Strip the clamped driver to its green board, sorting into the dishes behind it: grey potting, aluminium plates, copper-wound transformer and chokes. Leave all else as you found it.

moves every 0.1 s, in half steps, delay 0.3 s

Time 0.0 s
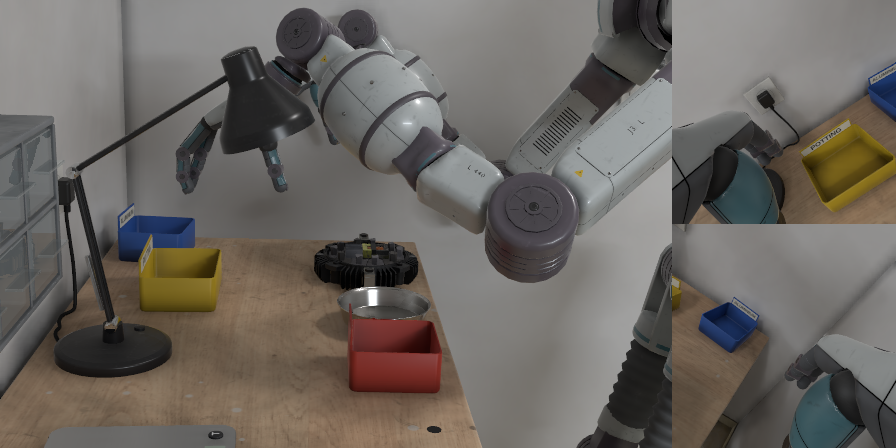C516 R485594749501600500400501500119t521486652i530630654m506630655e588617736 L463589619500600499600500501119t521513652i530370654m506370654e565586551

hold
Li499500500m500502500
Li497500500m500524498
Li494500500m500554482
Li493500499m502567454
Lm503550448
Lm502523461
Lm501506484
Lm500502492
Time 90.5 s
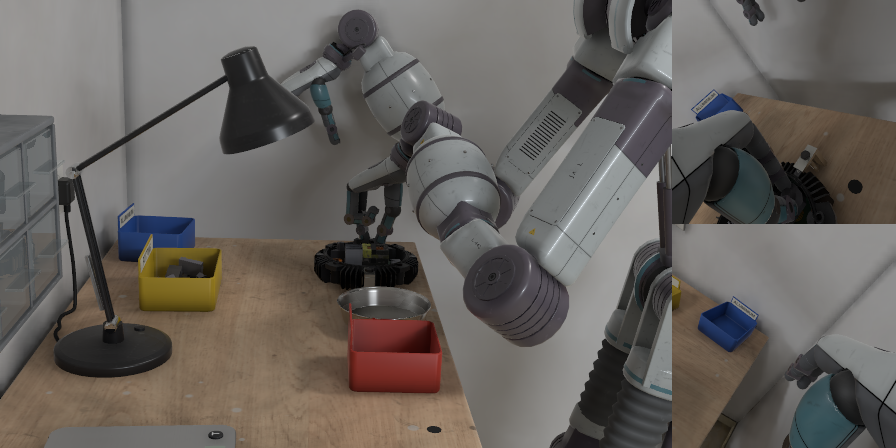C516 R485594750501600500400501500119t521486652i530630654m506630655e584621736 L522630687500600500587500450000t521455653i524426655m509446591e566616568

L503492501m500500496
L503490501
L502488499m500500496
L502484499
L503480501502502499500m500500496
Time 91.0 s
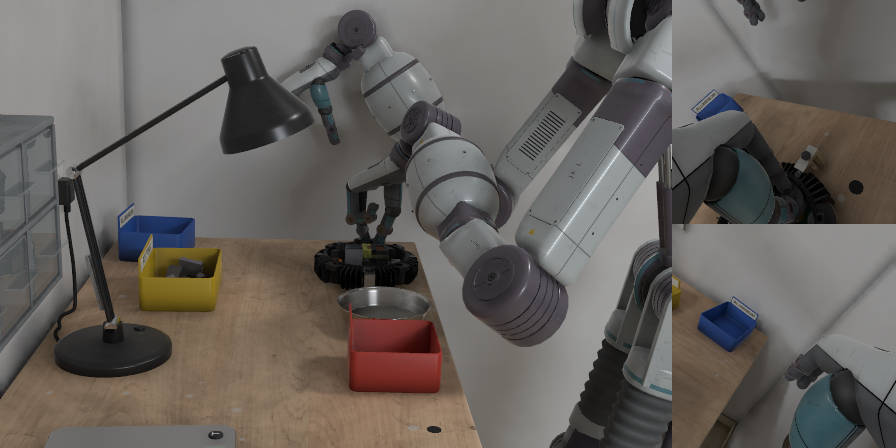C516 R485594750501600500400501500119t521486652i530630654m506630655e584621736 L522629687500600500587500451000t521455653i524427655m509446585e566616568

L502488499
L499490498499500498500e489494499
Lm500498498
hold
hold
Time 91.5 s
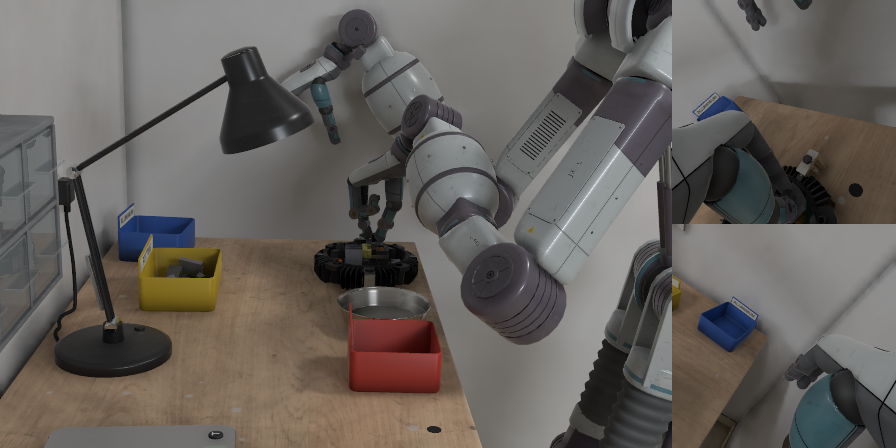C516 R485594750501600500400501500119t521486652i530630654m506630655e584621736 L522627687500600501587500450000t520455653i524428655m509446580e565615569

Lt506480493i504522492
L500496500t506482494i503520493
L495478497t506484495i503518494
L482458491500496500500t506485495i503517494
L451456472500488500500t506486496i503515495
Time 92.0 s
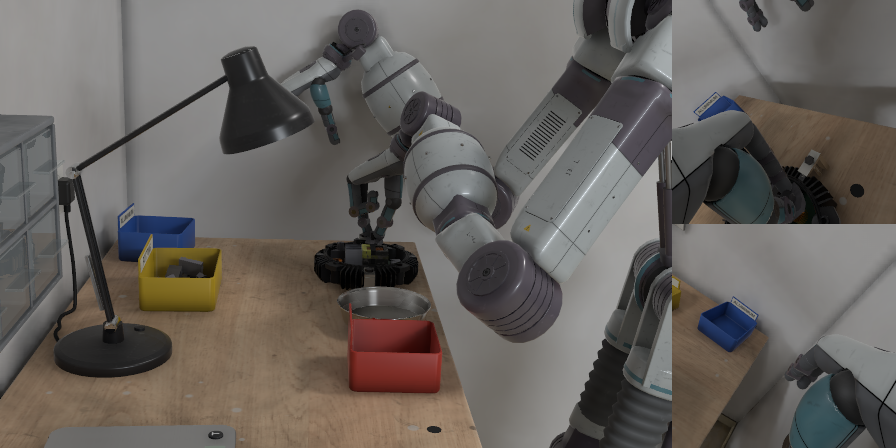C516 R485594750501600500400501500119t521486652i530630654m506630655e584621736 L522626687501600500587500450000t519455653i524428655m509444578e564614569

L424468453500480500500t505487496
L408484443500472500500t505487496i502514495
L405494440500468500500e486482483
L406498442500468500500t505488497i501513496e485482486
L404500443498468501500e486484490
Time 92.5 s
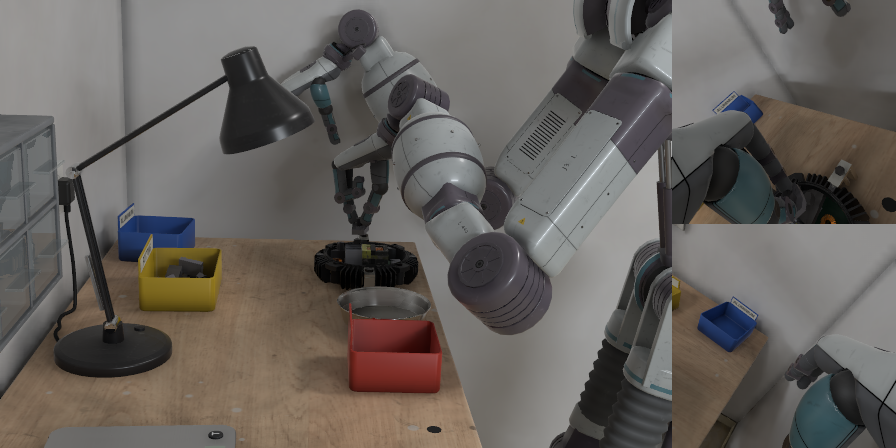C516 R485594750501600500400501500119t521486652i530630654m506630655e584621736 L510617680501600500592500460000t520456653i525428655m509444578e559610567

L404502443498468501500i501512496e486486496
L404500443499466503500e485486499
L405502440499466503500e484486501
L405500440499468503500e482484504
L406500442499468503500e479484507
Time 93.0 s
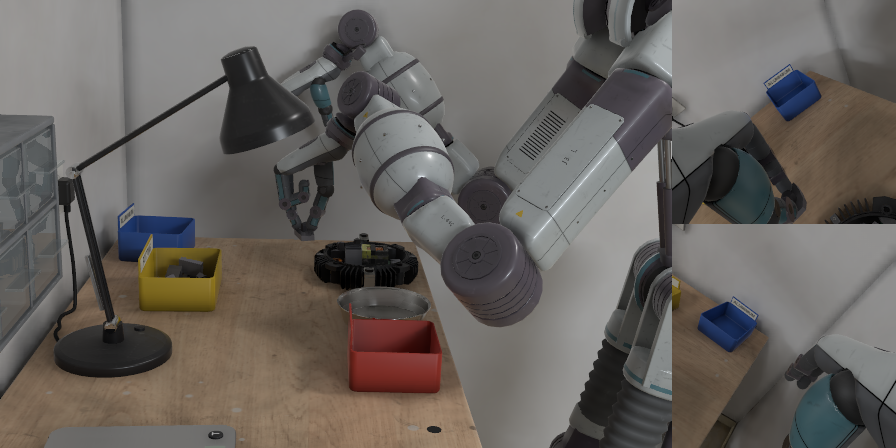C516 R485594750501600500400501500119t521486652i530630654m506630655e584621736 L487617666501600500599499486000t520457653i524428655m509444578e556607565

L404500443499468503500e476482512
L406506442498470501500e475482514
L409504445499472503500e475480514
L427510456499482503500e482484508
L448512468501492502500t506487496i502511496e488488502
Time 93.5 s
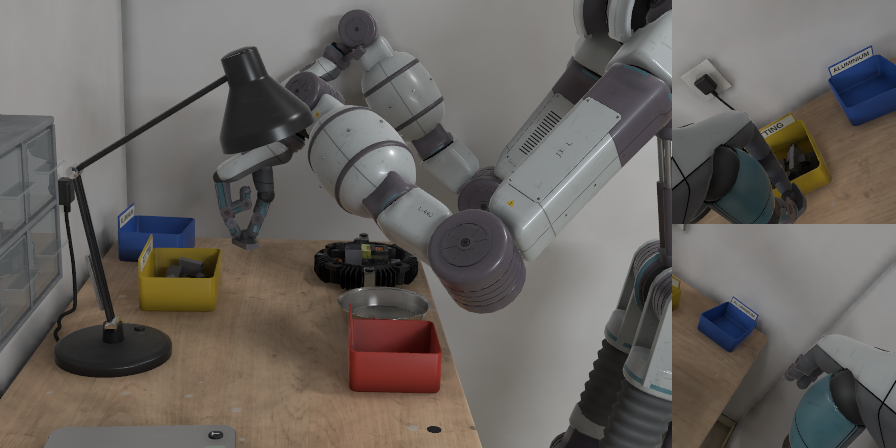C516 R485594750501600500400501500119t521486652i530630654m506630655e584621736 L461617650501600500599499516000t520457653i524428655m509444578e551602567

L474508483
L492502496t505487496
hold
L501500502
L500502500
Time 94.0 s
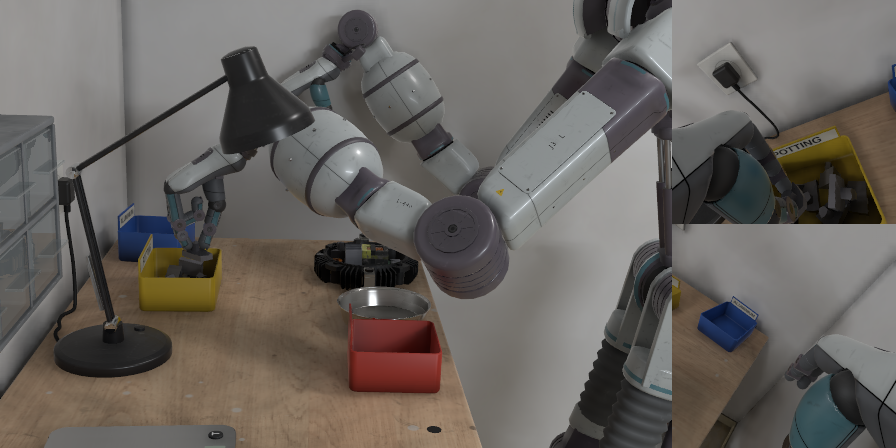C516 R485594750501600500400501500119t521486652i530630654m506630655e584621736 L444619639501600501595499530000t522456653i524428655m509444578e546598568

L500514500498500501500
L501528502
L501538502
L500542500
L500534500
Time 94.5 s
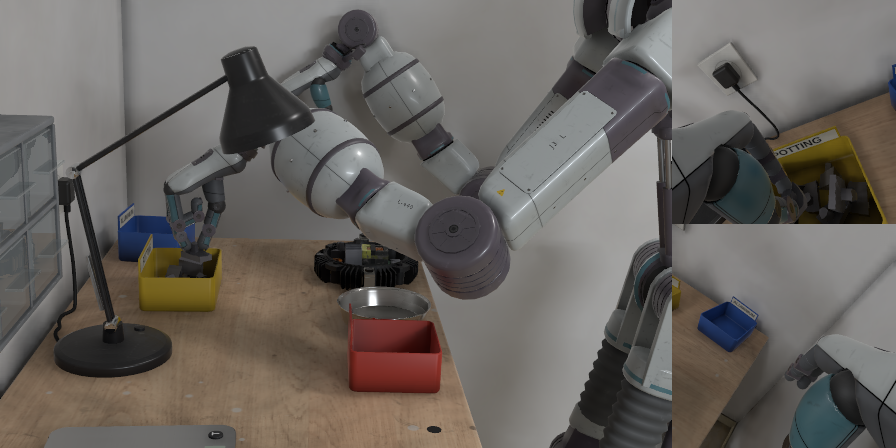C516 R485594750501600500400501500119t521486652i530630654m506630655e584621736 L444621640500600500595500530000t522456653i524428655m509444578e547599568

L500524500t502491497i501509497
L500512500t501497499i500503499
L500506500500502500500t500501500i500499500
L500502500
Li500499500
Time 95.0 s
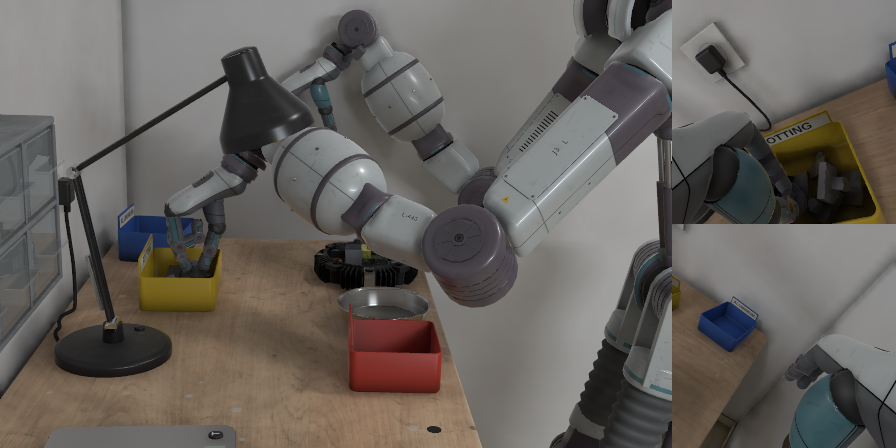C516 R485594750501600500400501500119t521486652i530630654m506630655e584621736 L444629640500600500595500530000t522456653i524427655m509444578e549602569

Lt501501500
Lt501503500i500497500
Lt501504500
Lt500502500
hold
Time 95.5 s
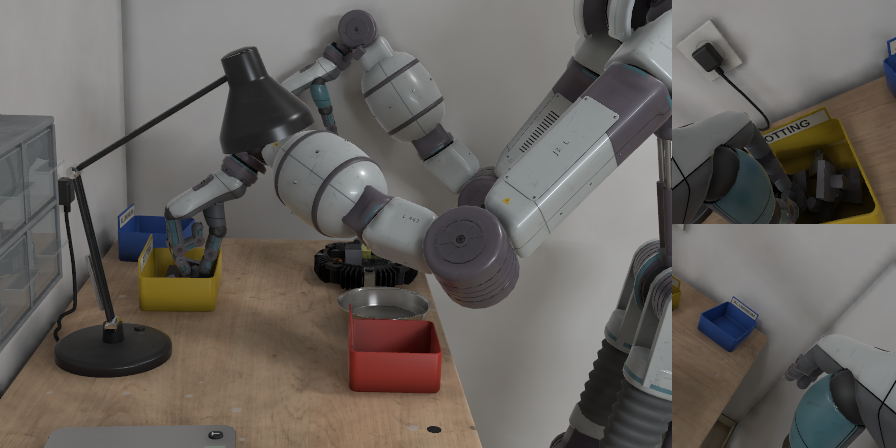C516 R485594750501600500400501500119t521486652i530630654m506630655e584621736 L444630640500600500596500529004t522458653i524425655m509444578e550602569

hold
hold
L500476500
L506454504t500501500i500499500m500499504
L533448523500502500500i499499500m500502508e493492498
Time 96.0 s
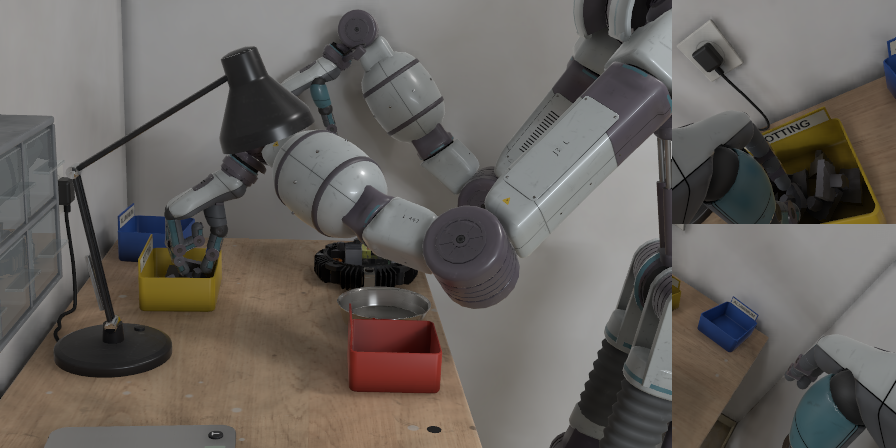C516 R485594750501600500400501500119t521486652i530630654m506630655e584621736 L444630640500600500596500529007t522461653i524423655m509444578e550602569

L567462544500506500500t499501500m500502510e504504501
L585476557500510500500m500501505e512516505
L591486561499512498500m500500503e516520510
L591500561499512498500m500500503e519524513
L589498562499512498500m500500503e518522515
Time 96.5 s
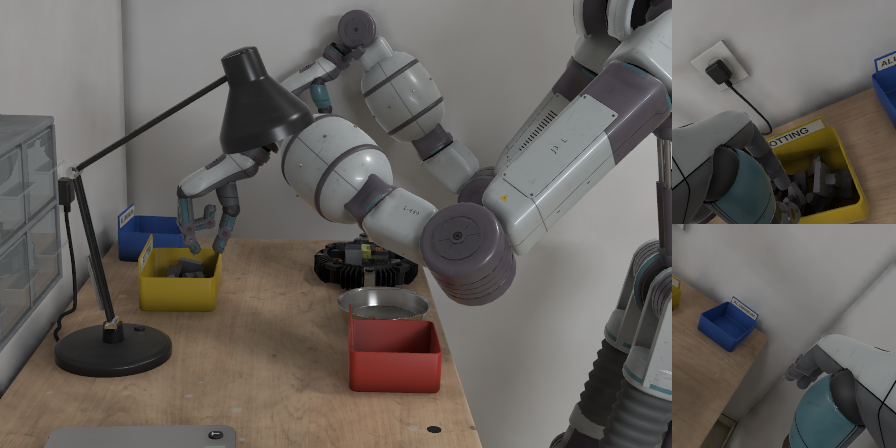C516 R485595750501600500400501500119t521486652i530630654m506630655e584621736 L451621644500600500596500527008t522462653i523422655m509445586e549601568

L592502563499512498500m500500503e517522520
L592500563499512498500m500500503e517522522
L594500562499512498500e517522526
L591500561499512498500e516522529
L591502561501512497500e514522531
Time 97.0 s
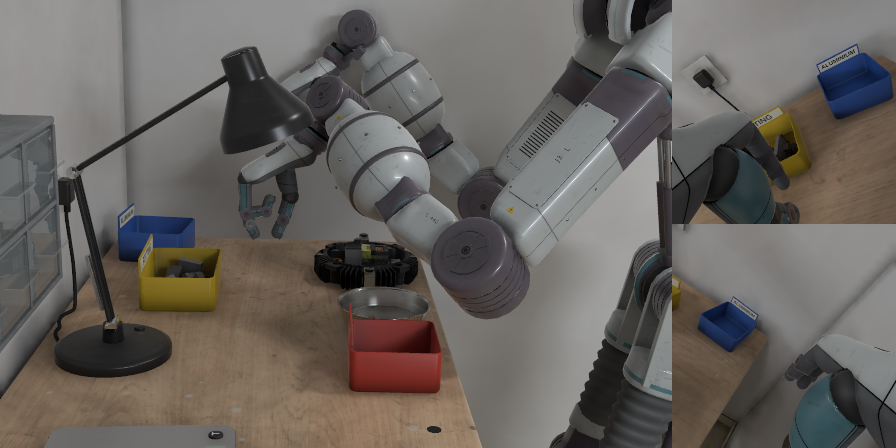C516 R485594750501600500400501500119t521486652i530630654m506630655e584621736 L475619661499600500599501517008t521462653i523422655m509445590e554607571

L591502561501512497500e515522533
L589506562499512498500e516520537
L584512559499510498500e518520536
L562522543500506500500
L540530525
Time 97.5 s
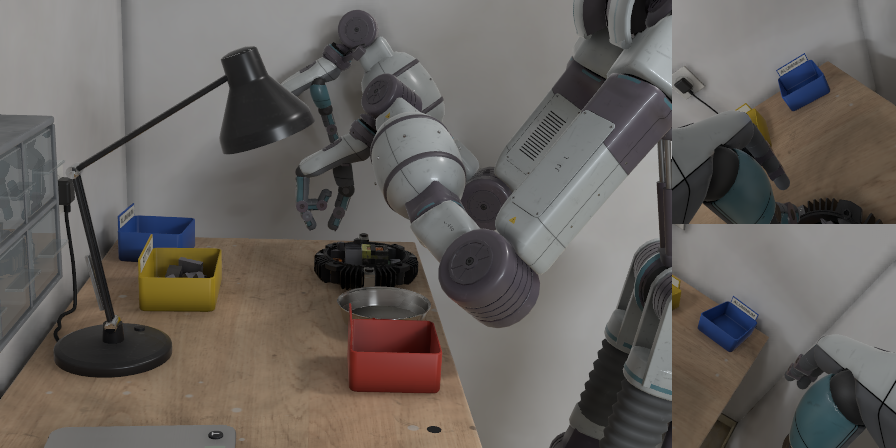C516 R485594750501600500400501500119t521486652i530630654m506630655e584621736 L502619679500600500600500504008t521462653i523422655m509446593e559614581

L518520511
hold
L500502500
L500502500
hold
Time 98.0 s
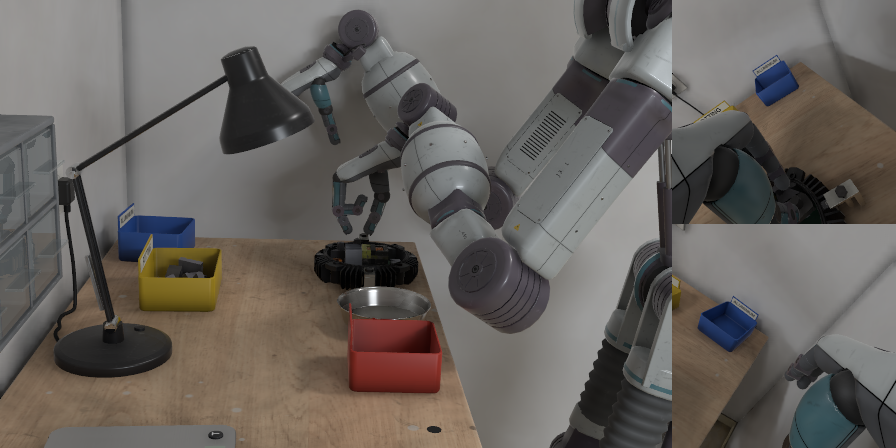C516 R485594750501600500400501500119t521486652i530630654m506630655e584621736 L515624687499600500600501501008t521462653i523422655m509446593e563618585

hold
L500506500
L500514500499502498500
L500520500
L500520500
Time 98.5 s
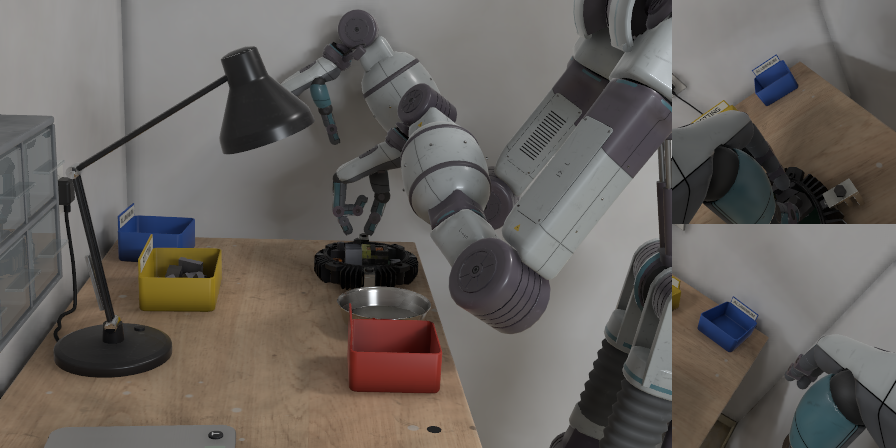C516 R485594750501600500400501500119t521486652i530630654m506630655e584621736 L515625687500600500600500501008t521462653i523422655m509446593e563618585

L500518500
L500514500
hold
hold
Lt500498500i500503500
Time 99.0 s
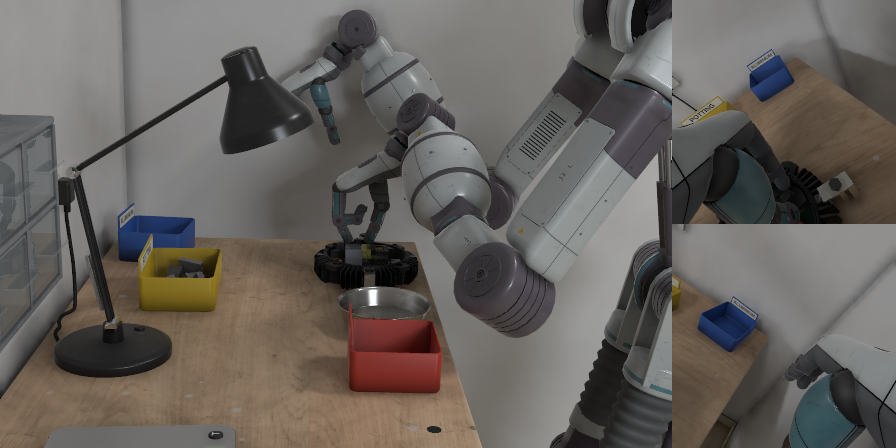C516 R485594750501600500400501500119t521486652i530630654m506630655e584621736 L515629687501600500600499500008t521462653i523422655m509446593e565619584

Lt500495500i501507500
Lt500495500
Lt500495500i501508499
Lt500495500i501503499
Lt500498500
Lt501493498i502511497m500500499
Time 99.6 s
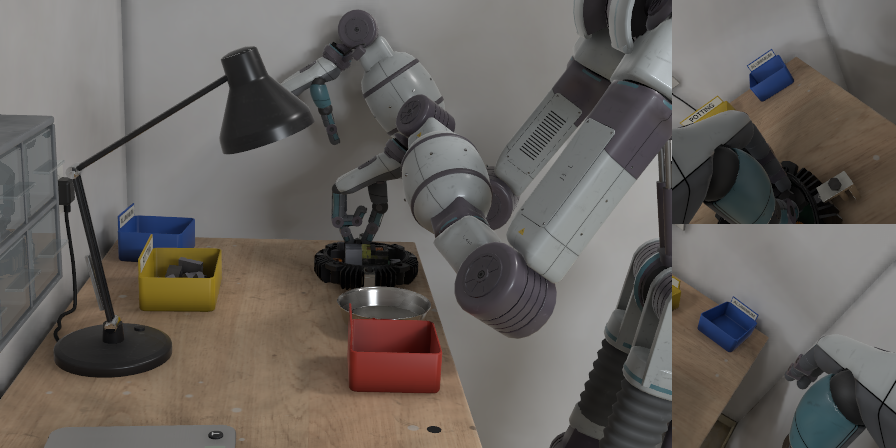C516 R485594750501600500400501500119t521486652i530630654m506630655e584621736 L515629687500600500600500500002t521458653i524425656m509446593e565619584

L500502500t501486495i503520494m500501496
Lt502480492i504526490
L500500500i504525491m500500496
L502498499500500500500t502480493m500500496
L502496499m500500496
L502494499m500500496
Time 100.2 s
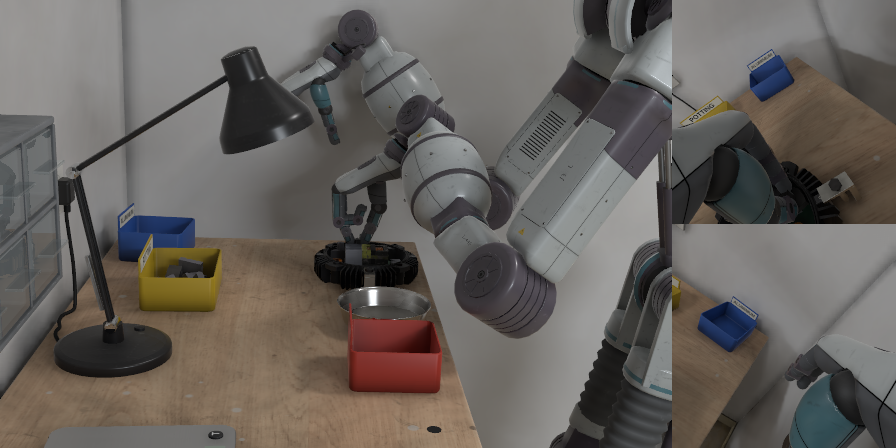C516 R485594750501600500400501500119t521486652i530630654m506630655e584621736 L514630687500600500600500500000t522456653i524428655m509446589e565619583

L503490501
L503488501m500500496
L502484499
L502482499m500500496
L502486499
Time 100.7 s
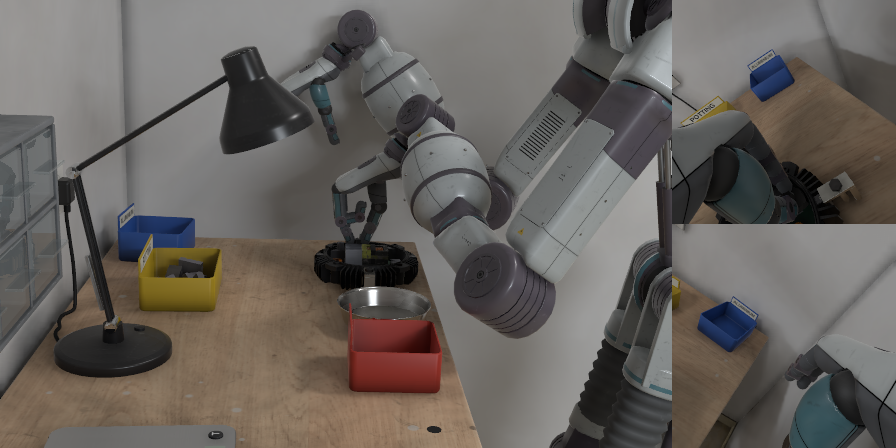C516 R485594750501600500400501500119t521486652i530630654m506630655e584621736 L514629687500600500600500500000t522455653i524428656m509446584e565619584

L500490500m500499498
hold
Lt505480493m500498499
L500500500
hold
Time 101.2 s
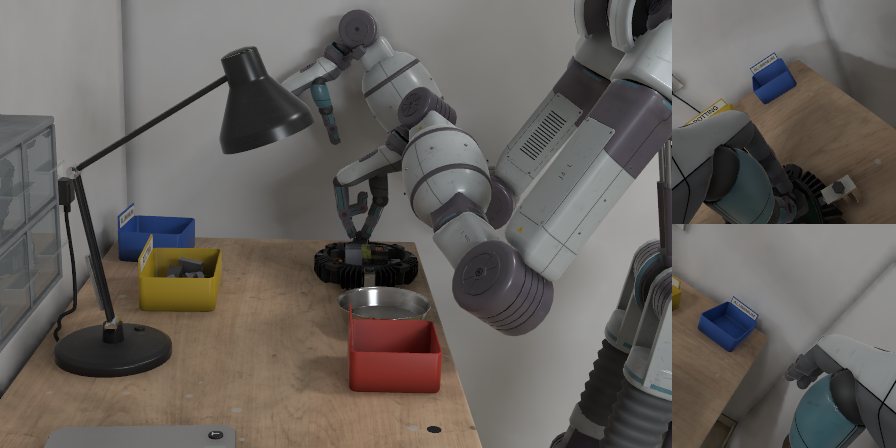C516 R485594750501600500400501500119t521486652i530630654m506630655e584621736 L515626687500600500600500500000t519455653i525429656m509445579e564618585

L500496500t506481494i503521492
L495480497t506483494i503518493e485492500
L489462491500498500500t506485495i502517494e477486501
L465460471500492500500t506486495i502516494
L440466450500486500500t505486496i501515495
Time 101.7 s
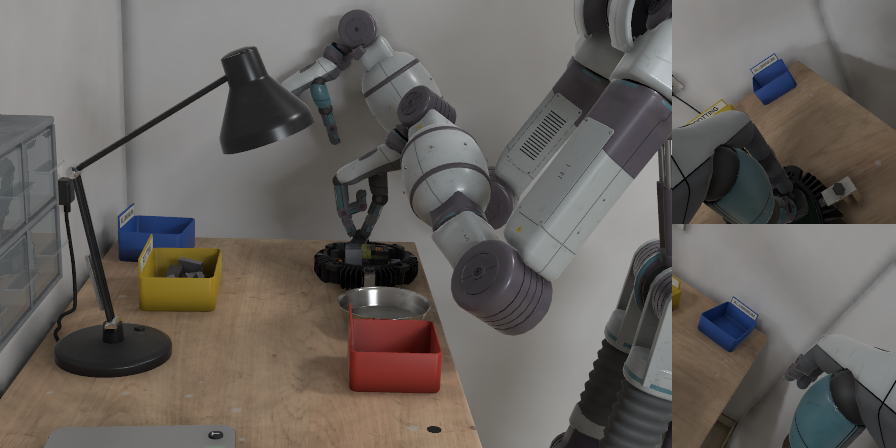C516 R485594750501600500400501500119t521486652i530630654m506630655e584621736 L514624687500600500600500500000t520455653i525429656m509444578e563618585

L427482437499480498500t506486496i502513495
L422492435500478500500t506487497i502513496
L421498437500476500500e485482473
L420498440498476501500i502512496
L418498440498476501500t505487496
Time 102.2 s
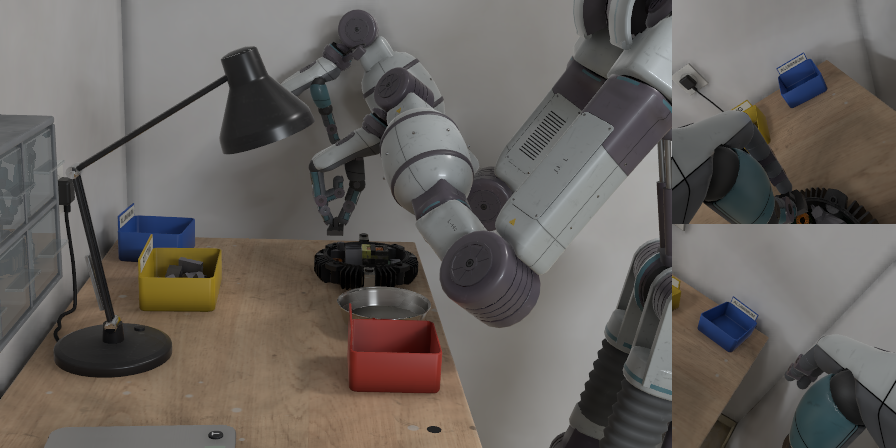C516 R485594750501600500400501500119t521486652i530630654m506630655e584621736 L502617676501600500599499512000t520456653i524429655m509444578e559614582

L415502445499476503500
L413502450499476503500
L410500455501476502500e473478502
L407500460501476502500
L405500466499478503500
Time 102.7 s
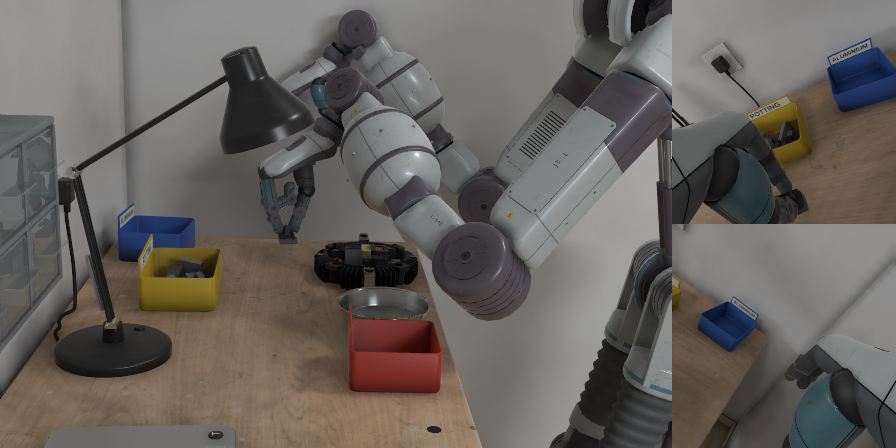C516 R485594750501600500400501500119t521486652i530630654m506630655e584621736 L477617659501600500593499536000t521456653i524429655m509444578e554609578

L405500472499478503500
L403500474499476503500
L403502474501478502500e462464531
L409504477499482503500t506488496e462462527
L427508482499488503500e471472522
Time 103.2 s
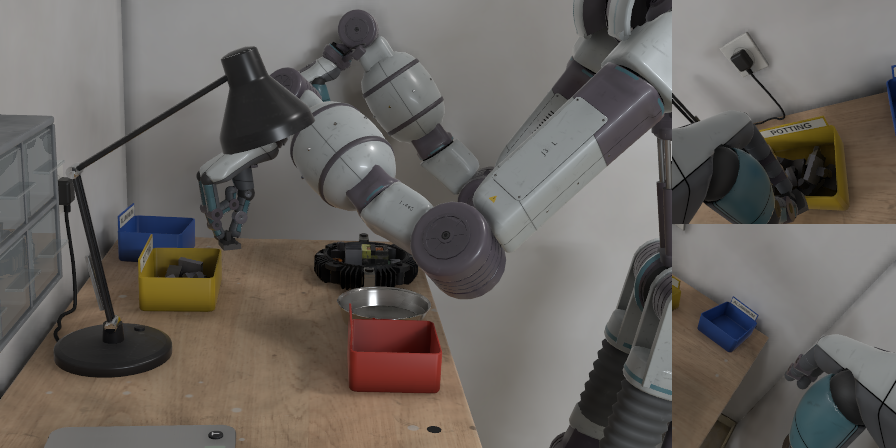C516 R485594750501600501400501500119t521486652i530630654m506630655e584621736 L454617650501600500585499553000t521456653i524429655m509444578e547604581

L450512489e483484514
L475508493
L491498499
hold
hold
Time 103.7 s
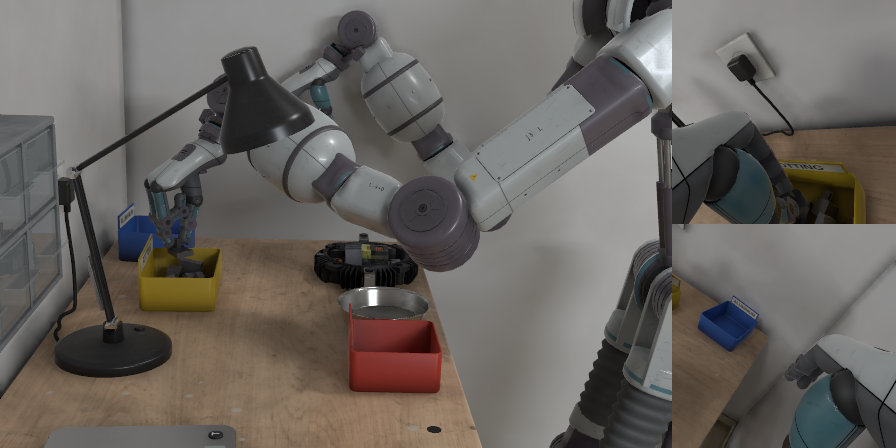C516 R485595750501600500400501500119t521486652i530630654m506630655e584622736 L434619645501600500578499563000t522457653i524429655m509444578e539596588

L500522500
L499544498501498502500
L501550497
L500536500t503490497i501509497
L500520500500500500500t501497499i500503499
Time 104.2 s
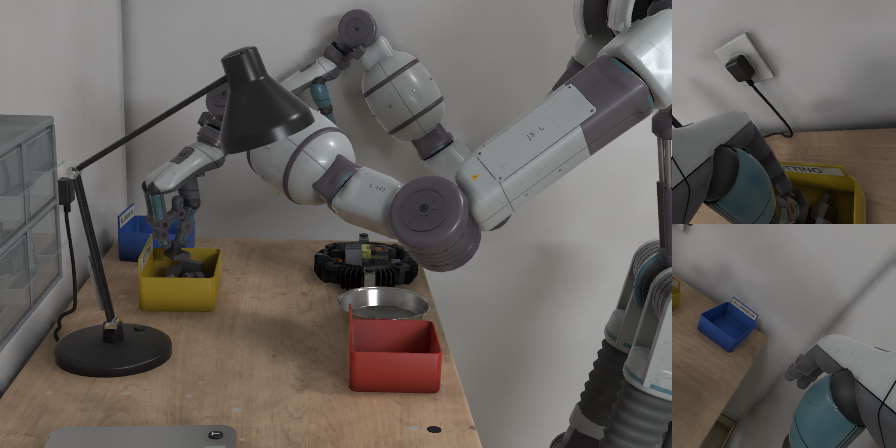C516 R485594750501600500400501500119t521486652i530630654m506630655e584621736 L434624645500600500578500563000t522457653i524429655m509444578e540597589

L501510502t500501500i500499500
hold
L500500500t500501500
Lt500501500i500499500
Lt500503500i499497500
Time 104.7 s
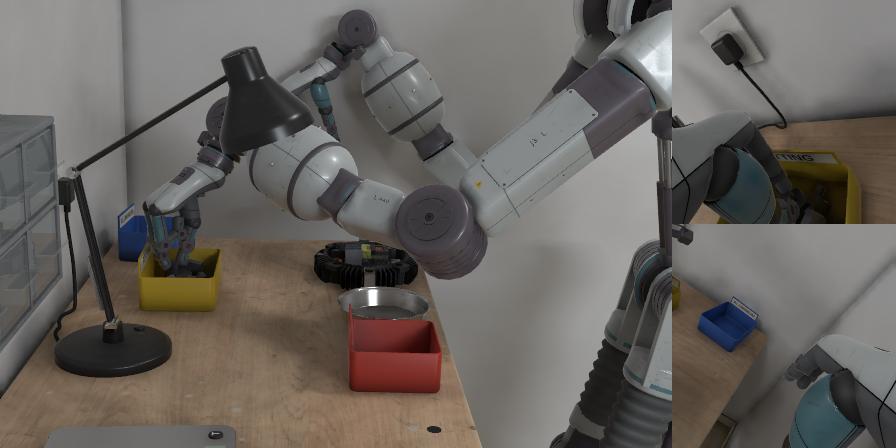C516 R485594750501600500400501500119t521486652i530630654m506630655e584621736 L434629645500600500577500564003t522459653i524427656m509444578e541599589

hold
Lm500500501
Lt499500500i500498499m500499504
Lt500498500i500499499m500502508
Lm500502510
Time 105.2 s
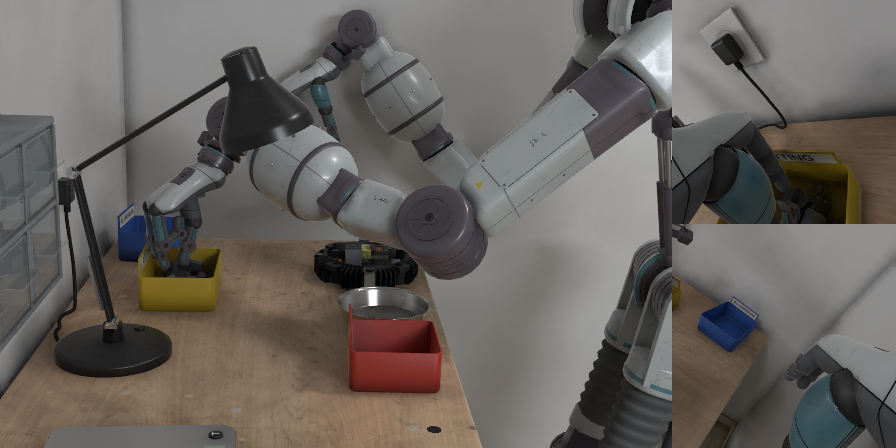C516 R485594750501600500400501500119t521486652i530630654m506630655e584621736 L434629644500600500577500564007t522461653i524425656m509444578e541599589

Lt500499500m500501506
Li500501500m499499504
L500496500t500502500i500498500m500500503
L503476501m500500503
L508456504500504500500
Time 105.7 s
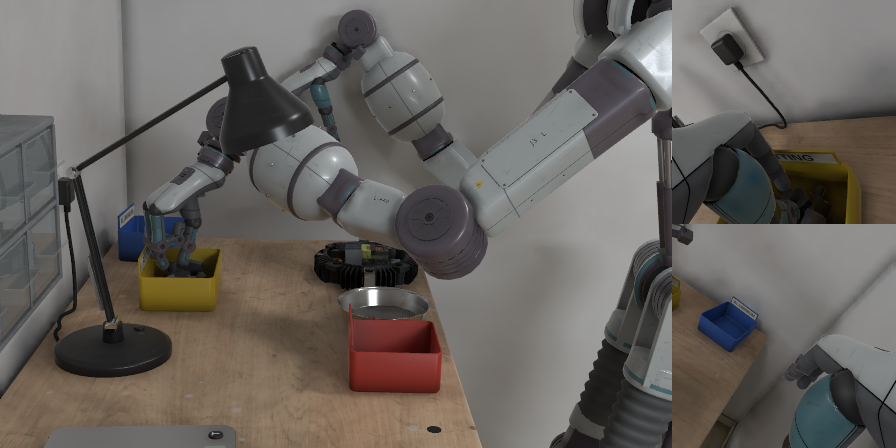C516 R485594750501600500400501500119t521486652i530630654m506630655e584621736 L434629644500600500577500563005t522460653i524423655m509445589e541599589

L523456514500518500500t500501500m500500502e499494477
L540472521500530500500e509504463
L542486520500536500500
L535492518502538499500
L530496515501538497500
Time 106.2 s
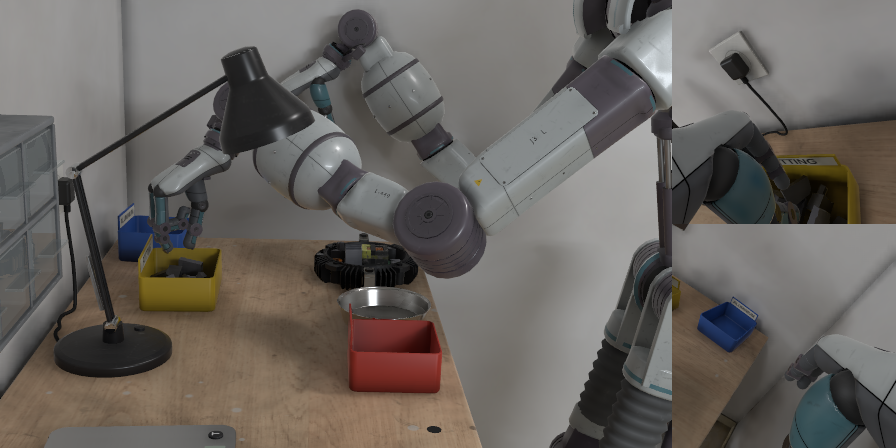C516 R485595750501600500400501500119t521486652i530630654m506630655e584621736 L439621647500600500584500554008t522462653i524421655m509445592e542598585

L530498515499538498500
L530498515500538500500
L530498515502538499500
L530500515502536499500e511498463
L530500515502536499500
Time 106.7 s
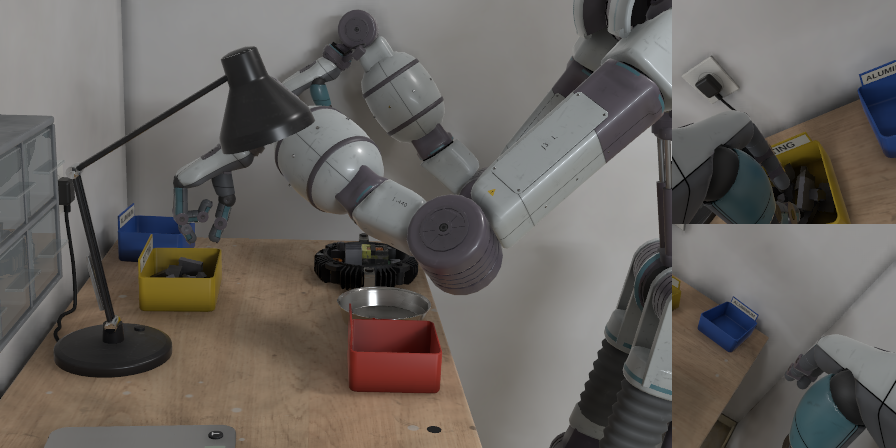C516 R485594750501600500400501500119t521486652i530630654m506630655e584621736 L447619652500600499598501521008t522462653i524421655m509445593e546600575

L530500515501538497500
L530502515501538497500
L528500516502538499500
L530500514502538499500
L530500514502538499500
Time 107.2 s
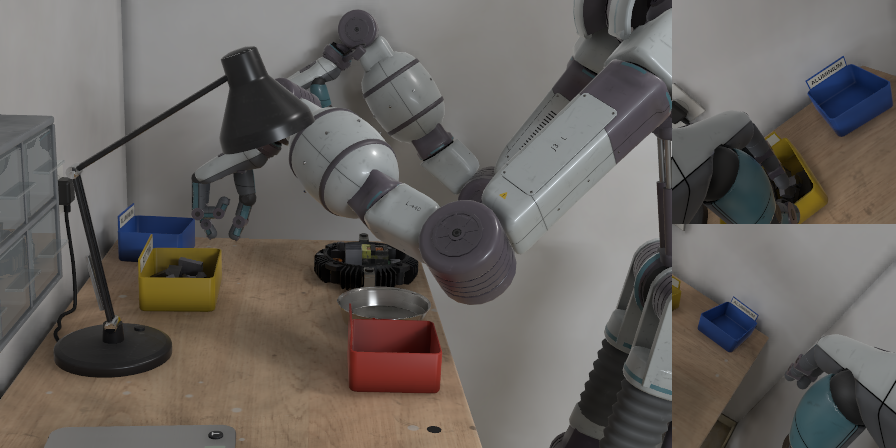C516 R485594750501600500400501500119t521486652i530630654m506630655e584621736 L456619656500600499599500486008t522462653i524421655m509445593e549600566

L530502515502538499500
L528502516502538499500
L529500518502538499500
L530500515501538497500
L530500514499538498500
